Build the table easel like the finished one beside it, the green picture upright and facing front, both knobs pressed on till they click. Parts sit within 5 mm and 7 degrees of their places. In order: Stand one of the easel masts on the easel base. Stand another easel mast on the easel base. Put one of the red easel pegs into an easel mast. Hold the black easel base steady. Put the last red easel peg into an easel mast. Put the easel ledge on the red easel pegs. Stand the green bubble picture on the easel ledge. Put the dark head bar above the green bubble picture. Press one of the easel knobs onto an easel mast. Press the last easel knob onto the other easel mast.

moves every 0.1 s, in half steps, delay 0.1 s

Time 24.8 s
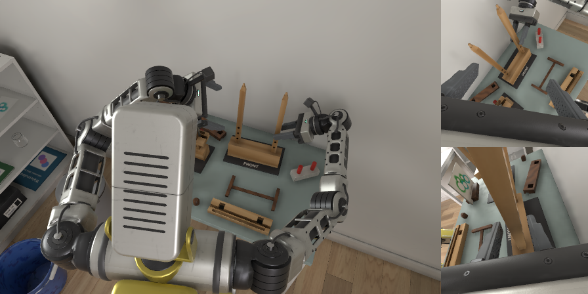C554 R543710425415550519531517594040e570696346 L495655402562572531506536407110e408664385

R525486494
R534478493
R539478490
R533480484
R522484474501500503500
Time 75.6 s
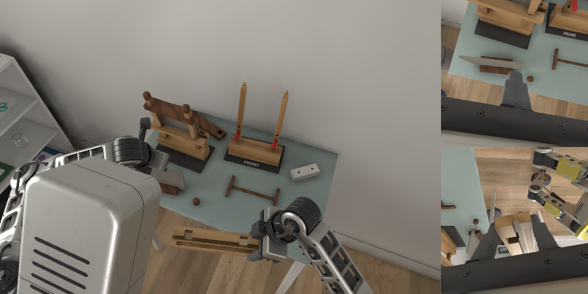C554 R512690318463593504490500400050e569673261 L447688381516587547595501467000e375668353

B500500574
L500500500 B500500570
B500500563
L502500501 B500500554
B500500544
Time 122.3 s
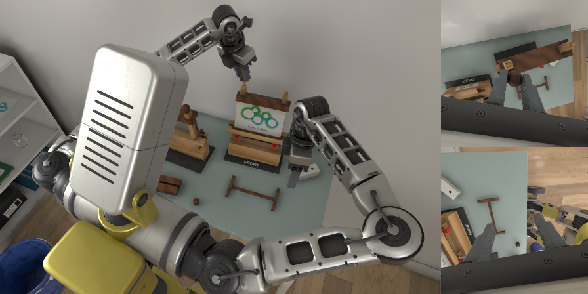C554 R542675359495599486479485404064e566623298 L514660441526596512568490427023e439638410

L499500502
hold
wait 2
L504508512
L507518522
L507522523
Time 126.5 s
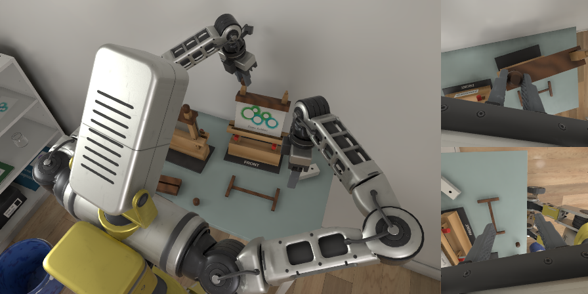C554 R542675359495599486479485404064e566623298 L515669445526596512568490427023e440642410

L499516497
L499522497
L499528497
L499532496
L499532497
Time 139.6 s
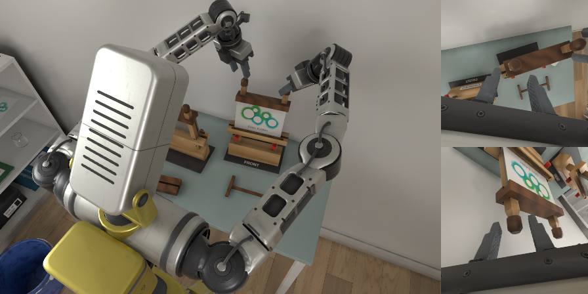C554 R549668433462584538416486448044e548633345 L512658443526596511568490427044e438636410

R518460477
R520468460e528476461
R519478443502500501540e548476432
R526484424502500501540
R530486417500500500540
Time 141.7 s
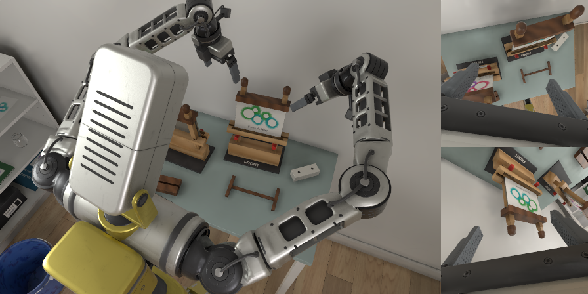C554 R558657410462584538416486448110e562626320 L497646430525596511568491427110e421629416

hold
hold
hold
L500500500
hold
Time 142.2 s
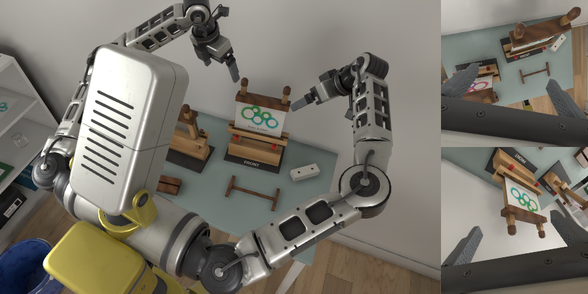C554 R558657410462584538416486448110e562626320 L497646430526596512568491427110e420628416

hold
hold
hold
hold
hold
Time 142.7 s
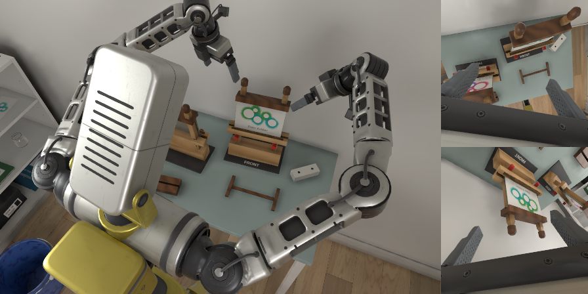C554 R558657410462584538416486448110e562626320 L497646430526596512568491427110e420628416

done
